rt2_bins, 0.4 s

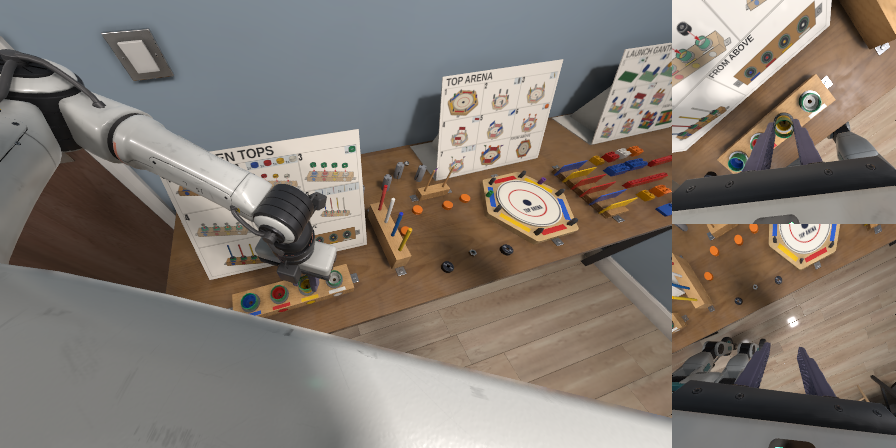R 340 -410 308, 0 0 -100, -10 -100 0, 50. L 295 119 66, 0 0 -100, -7 -100 0, 33. Base. Head 13 56. Camera 139 15 560, 54 12 -83, 22 -98 0

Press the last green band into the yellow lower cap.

0 128 128 128 128 128 128 155 128 128 116 128 128 128 255 128 128 128 128 128
